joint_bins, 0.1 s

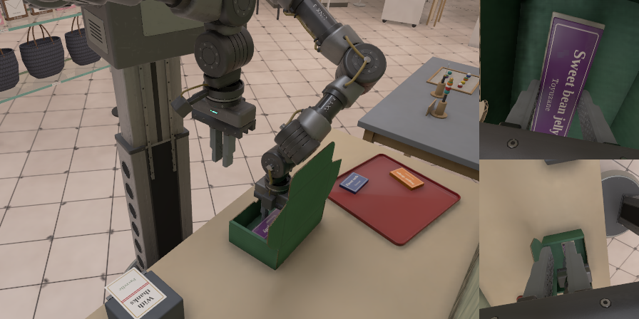R joints 106 14 -108 121 -70 6 90, 422 -100 360, 0 0 -100, -97 -26 0, 16. L joints 60 13 -116 91 -57 -29 91, 363 114 28, 0 0 -100, 97 26 0, 44. Torso joints 944. Base. Camera 926 -455 792, -64 51 -58, 60 80 4

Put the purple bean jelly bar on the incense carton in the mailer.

128 128 128 128 128 128 128 36 128 128 128 128 129 127 128 138 128 128 128 128
